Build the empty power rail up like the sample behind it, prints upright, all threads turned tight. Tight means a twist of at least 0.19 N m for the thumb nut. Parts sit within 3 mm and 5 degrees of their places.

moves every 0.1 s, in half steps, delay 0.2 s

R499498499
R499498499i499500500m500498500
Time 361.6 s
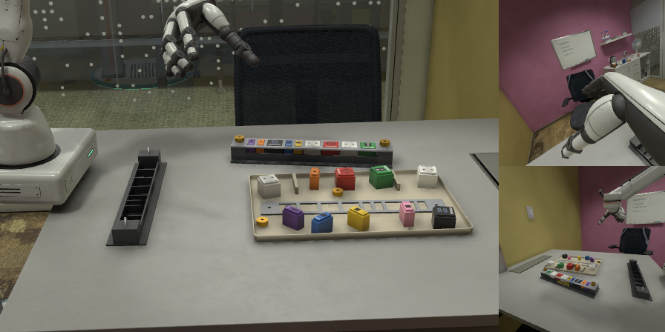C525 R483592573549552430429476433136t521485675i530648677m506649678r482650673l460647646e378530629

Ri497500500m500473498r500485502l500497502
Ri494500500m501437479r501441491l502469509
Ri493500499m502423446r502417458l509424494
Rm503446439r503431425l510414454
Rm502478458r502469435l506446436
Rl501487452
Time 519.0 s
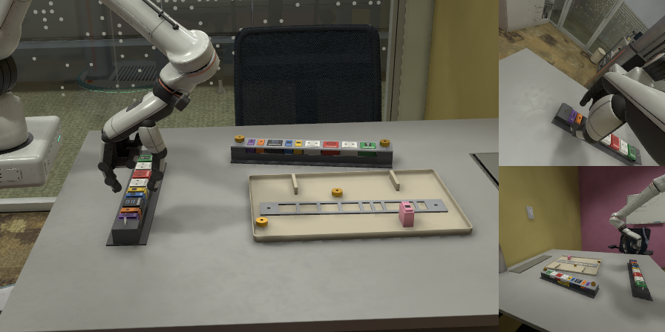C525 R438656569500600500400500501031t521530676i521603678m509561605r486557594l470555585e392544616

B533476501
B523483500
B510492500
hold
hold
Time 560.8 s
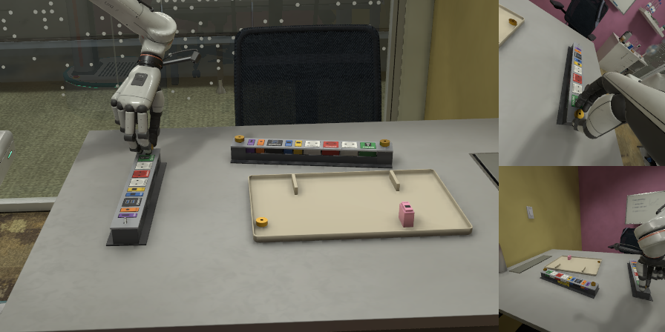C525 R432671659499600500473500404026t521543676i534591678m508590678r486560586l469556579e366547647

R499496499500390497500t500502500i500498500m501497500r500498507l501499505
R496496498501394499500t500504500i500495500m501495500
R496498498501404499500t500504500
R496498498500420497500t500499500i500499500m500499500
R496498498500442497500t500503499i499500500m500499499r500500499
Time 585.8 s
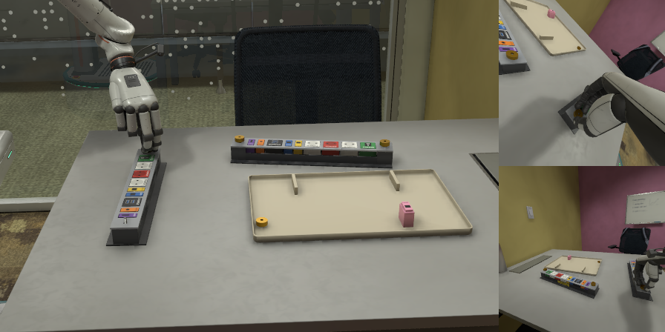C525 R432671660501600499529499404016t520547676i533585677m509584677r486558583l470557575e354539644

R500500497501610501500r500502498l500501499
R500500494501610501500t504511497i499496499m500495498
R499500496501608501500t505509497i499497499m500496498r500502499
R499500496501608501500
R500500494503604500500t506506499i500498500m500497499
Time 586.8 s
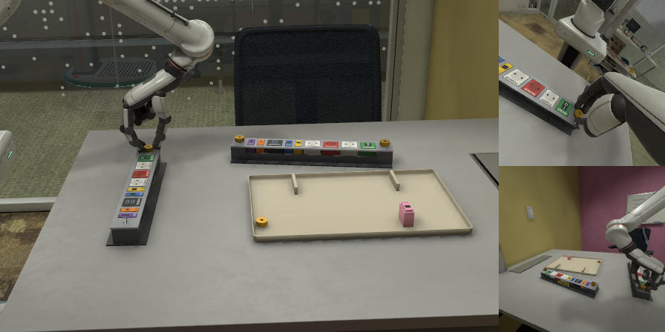C525 R432671659499600498400499504018t517547676i534585678m509585678r486560580l469559573e381556637

R499500499501448499500t501496500i500503500m500504500
R499500501501424499500
R499500501500404500500t501498500r500499502l501498503
R499498501499394499500t502500500i500501500l501497504
R497500500499392499500t502500500i500502500r500499502
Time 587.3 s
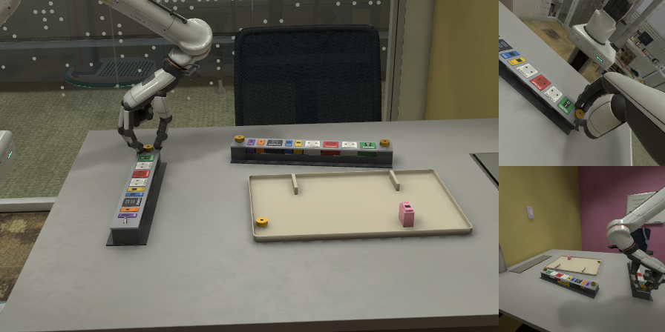C525 R432671659499600500403500474026t517542676i534589678m509590678r486560580l469559573e380556641

R499500499497390500500r500499503l500499502
R500500500497390500500t502503501i500499501m500497500r500498512l501499509
R499500501499394499500t502504501i500497501m500495500
R497500500500398497500t502505500i500496500m500495500
R496502498499410499500t501503499i500499499m500499499
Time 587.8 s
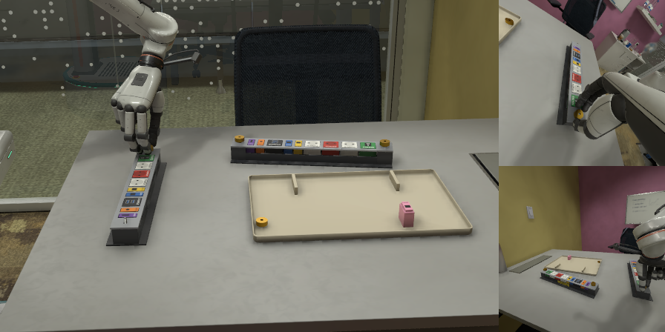C525 R432671659499600500470500404027t520542676i533590678m509590678r486558586l469556579e366547647

R496500498499432499500t501506498i500499499m500499499r500500498l500501498
R497500500500462500500t501511497i500497499m499497498r500500496l501500496
R497498500t501513496i499495499m499495498r500500496l501501496
Rt500511497r500500496l501501496
Rt500511497i499495499r500500496l501501496
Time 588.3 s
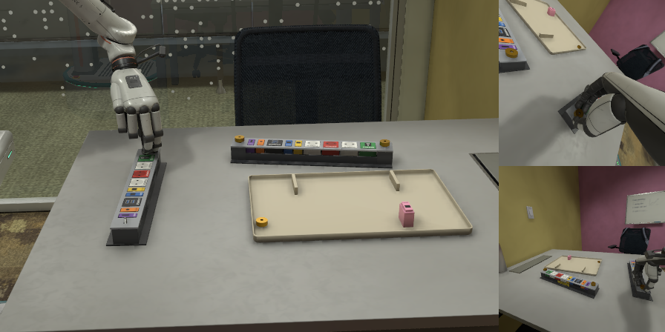C525 R432672660500600499540500408018t523547676i533586677m509586677r486557592l470556583e353538643

Rm500495498r499500496
Rt499511497r499501496l500501497
R499498496i499495499r500501496l500501497
hold
Rr500501496l500501497
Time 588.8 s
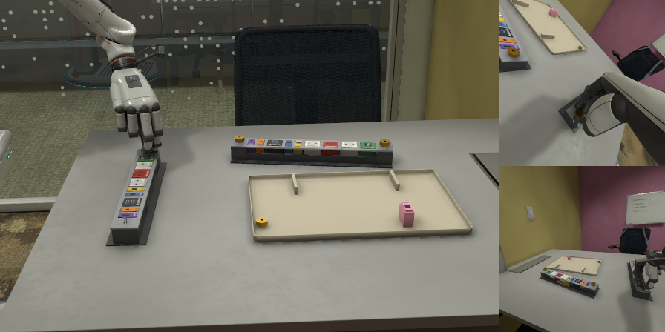C525 R432672660500600499540499408016t522548676i533586678m508585677r486557586l470557577e353538643

hold
hold
Rt500518494i499492497m500493497r499502499l500501499
Rt500519494m500492497
R497498497500508500500t500520494i499491497r499502499
R499498496501524499500r500502499
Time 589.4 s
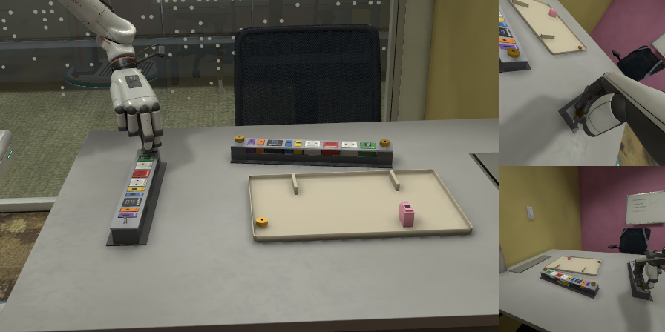C525 R432672660500600499540499408015t522548676i533585677m509584677r486559580l469559573e353538643

R499498496500540500500
R499498496500548500500
R499498496500550500500
R496498496500550500500t505520494m500492497
R496498496500550500500
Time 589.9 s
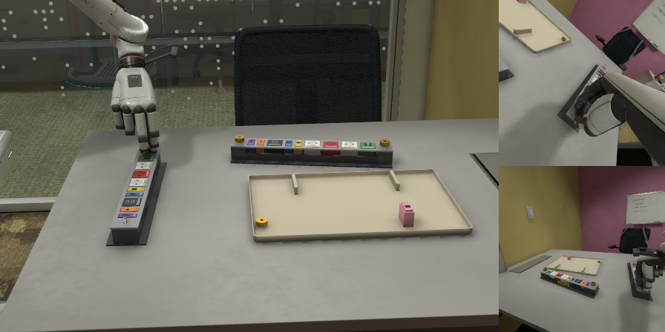C525 R432672660501600499511499401014t518548676i534583677m509585677r486561579l469560572e357541645

R496498496501544501500
R497498497501536501500t509520494i498494498
R497498497501530501500
R499498499500522500500t511520494m499490496
R499498499
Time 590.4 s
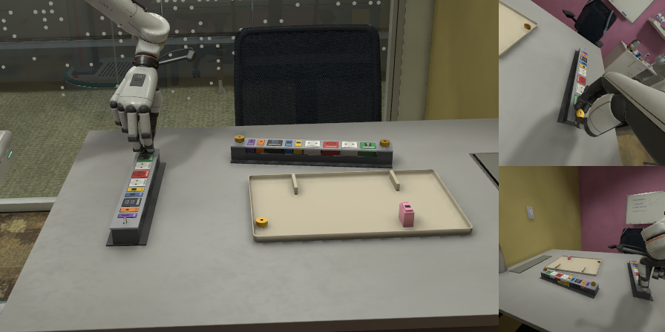C525 R432672660500600499472499404014t516549676i534583677m509586678r486561579l469560572e365547648

hold
Rt512520494i498493498m499489496
hold
Rt513520494
hold
Rt514520493i498492497
hold
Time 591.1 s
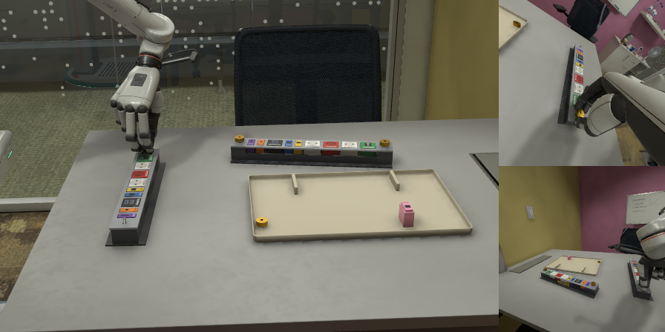C525 R432672660500600499466499406014t516549676i534583677m509586678r486561579l469560572e367548648

hold
hold
R496498496500518500500t514520494
R495498494500532500500
R496498496500536500500
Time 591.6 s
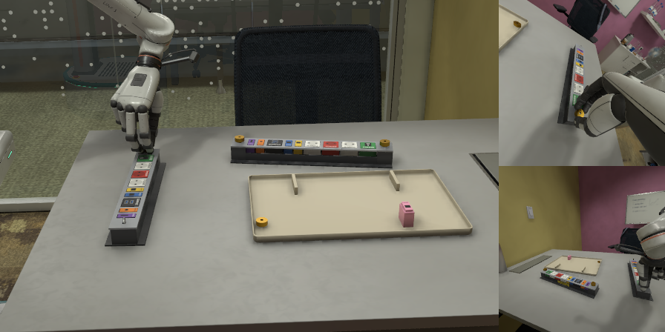C525 R432672660500600499466499406014t518549676i534583677m509585678r486561579l469560572e367548648

R496498496501534501500
R497498497501522501500
hold
R497498497501504499500
hold
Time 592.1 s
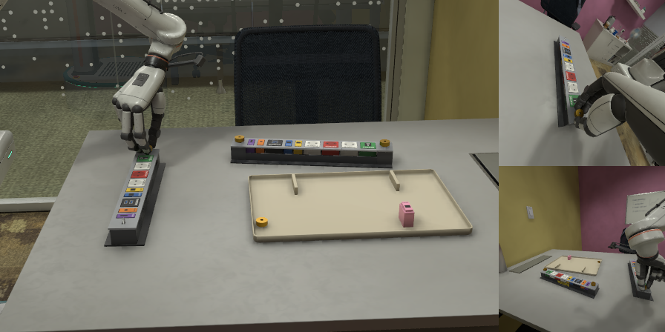C525 R432672659499600499444499417015t518548676i534584677m509585678r486561579l469560572e371551647

hold
Ri497490496
hold
hold
Rt512522493i497488496m500494497
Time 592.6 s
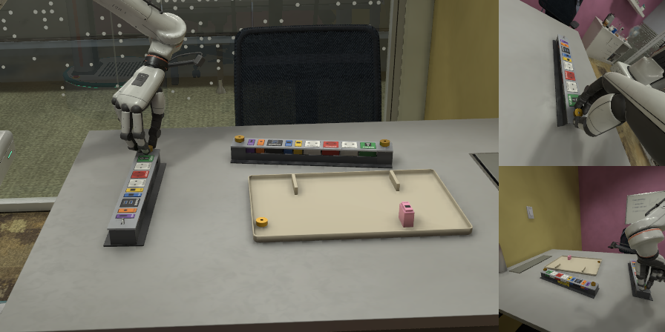C525 R432672659500600500443500418014t521548676i534585677m508582677r486561579l469560572e371551647

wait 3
R499498496500504500500t511521493m500497498
R500498494500516500500
R503498492500530500500
R503498492500536500500
R502498493500534500500
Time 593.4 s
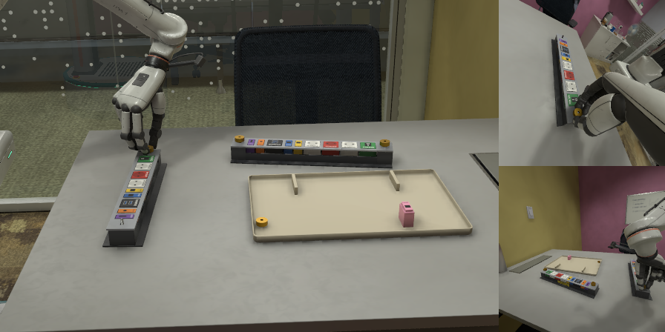C525 R432672659500600500439500421014t521548676i533586678m508580676r486561579l469560572e372551647

R499498496500522500500
hold
hold
hold
hold
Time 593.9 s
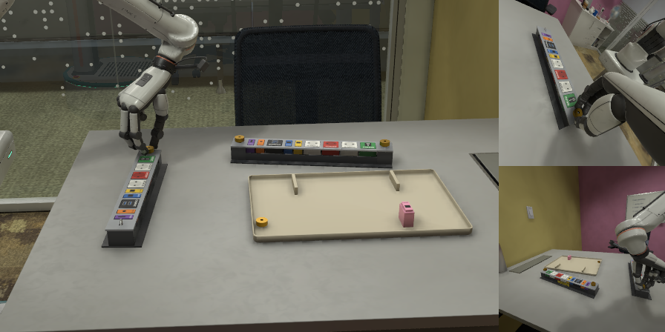C525 R432672659499600500424499435014t517548676i533586678m508580675r486561579l469560572e375554645

hold
Rt515521493m500498500
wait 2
Rt512516496i498490497m500499500
Rt504505499i499497499
Rt500499500i500501500m500501500
Rt500499500i500501500
Rt500498500i500502500m500502500
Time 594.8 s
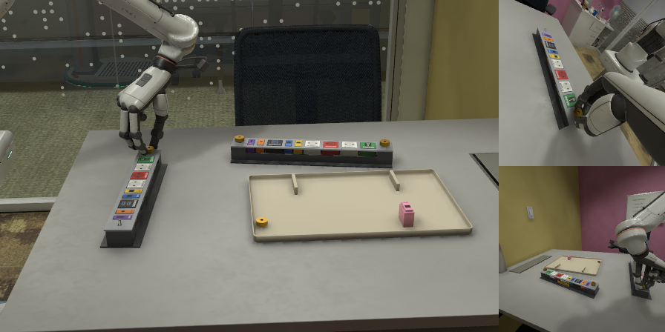C525 R432672658499600500424499435014t517548676i534587678m508581676r486561579l469560572e375554645

Rt500498500i500502500m500503500
Rt501493500i500506500m500508500r500499502l500499502
Rt503494500i500508500m500510501l500500504
Ri500509500r500497508l500498505
Rt503499500i500508500m500504501r500498505l501497508
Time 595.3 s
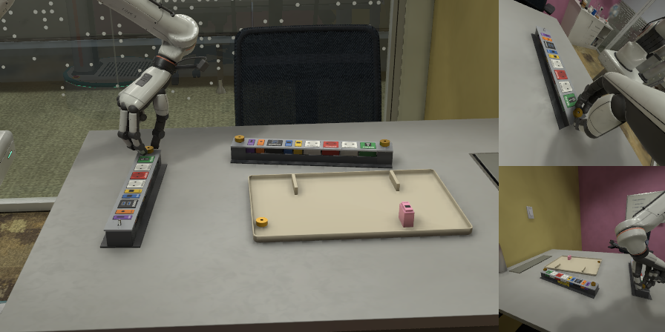C525 R432672658500600500423499436025t518542676i534590677m508587676r486560581l469559573e375554645

Ri500505501r500496506
Rr500498505l501500504
Rl501500502
Ri500501501r500500503l501500502
Ri500500501m500501501r500501502
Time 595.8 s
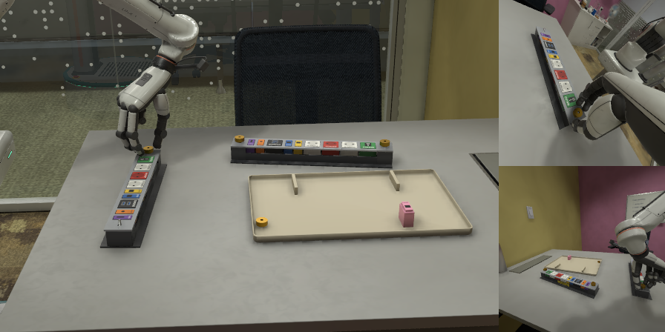C525 R432671658500600499423499436034t521540676i533598678m509593677r486556590l469557582e375554645

R497496497t500498501i500502501m500503501r500501502l500499501
R499482496t500498500i500502500r500501502l500499501
R502466493500498500500i500500499
R516458479500486500500i500497499
R533462459500472500500i500496500
R548474440500460500500
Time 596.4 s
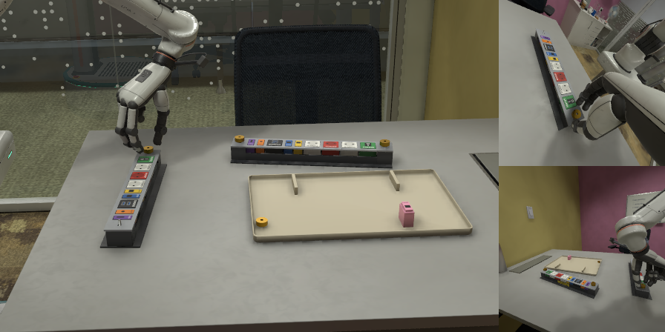C525 R433668658499600499423499436037t521538676i533599678m509595678r486557594l469555585e374552644

R554486431500452500500
R555494430499446499500
R552496435499444499500
R549498438499446499500
R548498440497444497500
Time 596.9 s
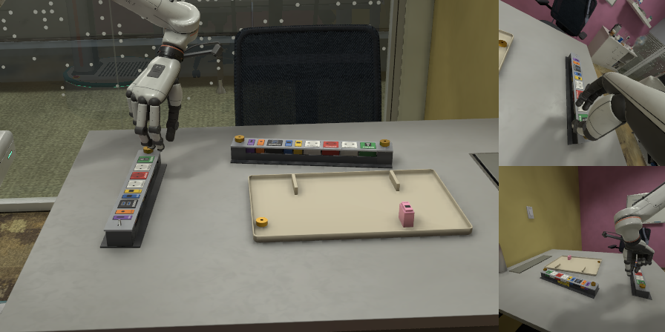C525 R445662643499600500454500411036t521538676i533595678m509596678r486557594l469555585e372549639

R545500442497444497500
R543498446500446497500
R542498445500444497500
R542498448499446496500
R542498448499444496500
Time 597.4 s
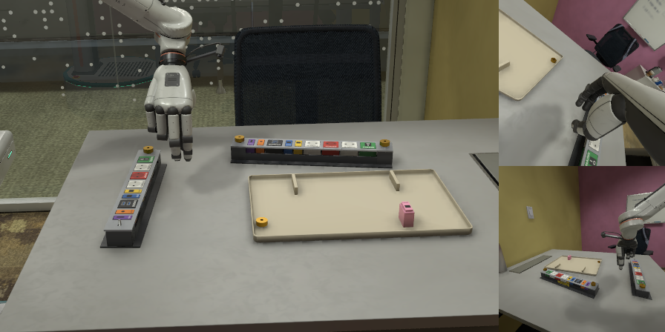C525 R458662627499600500504500400036t521538676i533595678m509596678r486557594l469555585e368544633

R540498449500446497500
R540498446500446497500
R540498446500444497500
R540498446500444497500
R542496448500446497500
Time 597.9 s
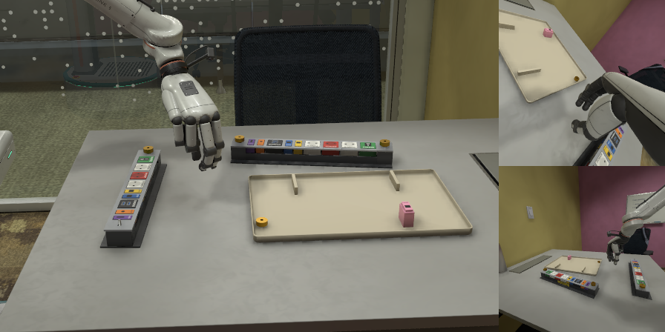C525 R470662613499600500554500416036t521538676i533595678m509596678r486557594l469555585e364540624

R540498449500450497500
R536498453502454496500
R530498461502462496500
R525496466502470496500
R522496471500476497500
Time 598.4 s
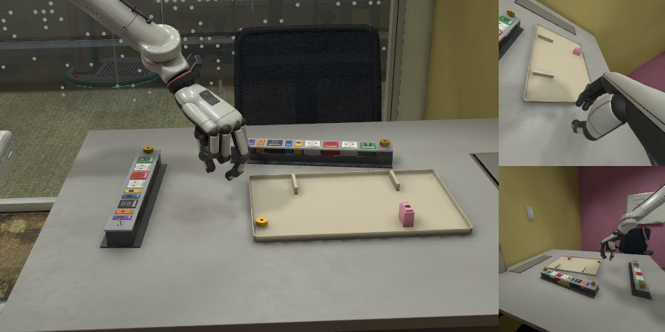C525 R481662599499600499587501451036t521538676i533595678m509596678r486557594l469555585e365540615

R521496475500480497500
R518500478501482499500
R515498478501482499500
R515498478501482499500
R515498478500484497500
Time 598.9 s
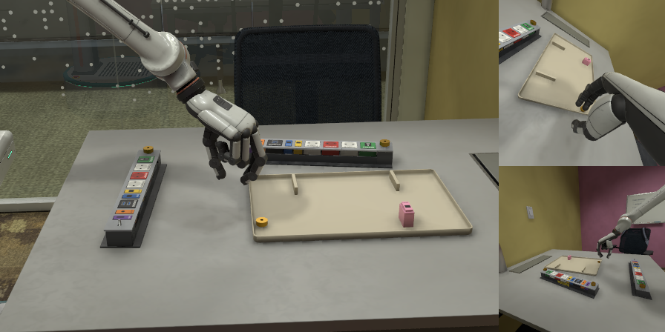C525 R487662592499600500596501473036t521538676i533595678m509596678r486557594l469555585e368542609

R518500478500482497500
R516500477500482500500
R519502474500480500500
R524504470501478499500
R530510464501474499500
